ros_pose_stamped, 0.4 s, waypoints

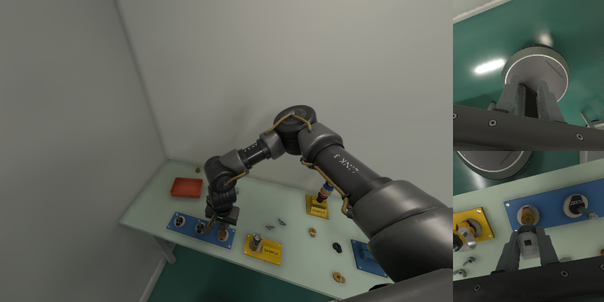R 421 -63 101, 0 0 -100, 48 88 0, 25. L 190 260 18, 0 0 -100, 50 -87 0, 30. Base. Camera 132 -16 747, 73 -15 -67, -21 -98 0
right_pose: {position: {x: 0.4207, y: -0.0632, z: 0.1012}, orientation: {x: -0.245, y: -0.970, z: 0.001, w: 0.001}}
right_gripper: {position: 0.0248}
left_pose: {position: {x: 0.1897, y: 0.2602, z: 0.0182}, orientation: {x: -0.966, y: -0.259, z: 0.000, w: 0.000}}
left_gripper: {position: 0.0299}
base: {forward: 0.0000, left: 0.0000, turn_left: 0.000}

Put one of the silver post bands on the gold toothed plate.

right_pose: {position: {x: 0.4209, y: -0.0642, z: 0.0884}, orientation: {x: -0.245, y: -0.970, z: 0.000, w: -0.003}}
right_gripper: {position: 0.0003}
left_pose: {position: {x: 0.1898, y: 0.2596, z: 0.0185}, orientation: {x: -0.966, y: -0.259, z: 0.000, w: 0.000}}
